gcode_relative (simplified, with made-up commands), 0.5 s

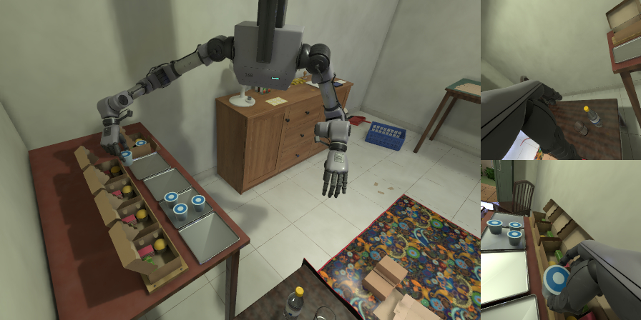R 470 -518 940, -3 28 -96, 97 24 5, 31, tips 14 14 125, 23 77 126, 5 43 66, -12 41 60, -27 39 54. L 419 340 956, 18 0 -98, -98 0 -18, 96, tips 15 12 123, 26 -105 124, 5 -106 125, -16 -106 122, -40 -102 103. Base. Camera 1194 166 1583, -79 -18 -59, -25 97 5

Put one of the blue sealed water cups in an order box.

T1 G91 G1 X29.8 Y-34.7 Z-13.6 A0.0 B0.0 C0.0 S16.0
